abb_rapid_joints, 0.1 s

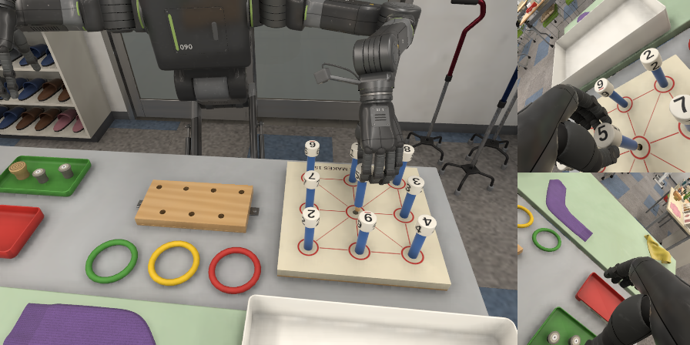R joints 116 80 -69 124 -92 93 -137, 410 -334 303, 0 0 -100, 100 0 0, 96, tips 15 -12 123, 21 106 124, 4 106 125, -13 107 122, -28 104 102. L joints 93 67 -76 97 70 -67 32, 578 373 157, 0 0 -100, -100 0 0, 26, tips 15 -25 125, 22 -66 125, 4 -66 124, -12 -78 122, -27 -80 109. Torso joints 184. Camera 1120 171 661, -74 -2 -68, 1 100 -4
T_ROB_R: MoveAbsJ [116.3,79.6,-68.8,123.7,-92.0,93.3,-136.7], vmax, fine, tool0;
T_ROB_R: g_MoveTo 96.0;
T_ROB_R: Set_thumb [15.0,-12.0,123.1];
T_ROB_R: Set_index [21.1,105.6,124.2];
T_ROB_R: Set_middle [3.9,106.3,125.3];
T_ROB_R: Set_ring [-12.5,106.7,121.6];
T_ROB_R: Set_little [-28.1,104.3,102.2];
T_ROB_L: MoveAbsJ [93.3,66.8,-75.5,96.6,69.9,-67.2,31.8], vmax, fine, tool0;
T_ROB_L: g_MoveTo 26.1;
T_ROB_L: Set_thumb [15.0,-25.2,124.8];
T_ROB_L: Set_index [21.5,-66.4,124.9];
T_ROB_L: Set_middle [4.4,-66.2,123.8];
T_ROB_L: Set_ring [-12.4,-78.3,121.6];
T_ROB_L: Set_little [-27.5,-79.9,109.2];
Set_torso [184.1];

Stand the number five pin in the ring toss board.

T_ROB_L: MoveAbsJ [93.0,66.8,-75.6,96.8,69.6,-67.0,32.1], vmax, fine, tool0;
T_ROB_L: g_MoveTo 11.4;
T_ROB_L: Set_thumb [16.1,-36.6,122.2];
T_ROB_L: Set_index [20.9,-58.7,123.1];
T_ROB_L: Set_middle [4.7,-63.5,123.2];
T_ROB_L: Set_ring [-12.4,-78.1,121.6];
T_ROB_L: Set_little [-27.6,-79.5,109.1];
